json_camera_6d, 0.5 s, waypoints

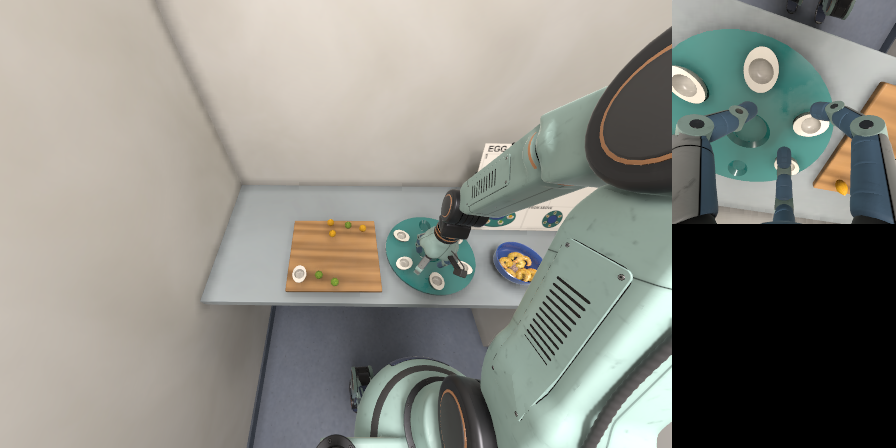R 271 112 673, 1 58 82, -97 -20 15, 64, tips 0 -40 147, 34 20 147, -34 20 147. Base. Head 0 54. Camera 642, 0 -58 -81
{"arm": {"position": [0.271, 0.112, 0.673], "rotation": [-0.254, 0.792, -0.556, -0.967, -0.202, 0.153], "gripper": 0.064, "thumb": [0.000, -0.040, 0.147], "index": [0.034, 0.020, 0.147], "middle": [-0.034, 0.020, 0.147]}, "base": [0.000, 0.000, 0.000], "head": [0.001, 0.950]}

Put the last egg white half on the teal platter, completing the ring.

{"arm": {"position": [0.082, 0.119, 0.666], "rotation": [-0.367, 0.762, -0.534, -0.930, -0.301, 0.209], "gripper": 0.064, "thumb": [0.000, -0.040, 0.147], "index": [0.034, 0.020, 0.147], "middle": [-0.035, 0.020, 0.147]}, "base": [0.000, 0.000, 0.000], "head": [-0.002, 0.950]}
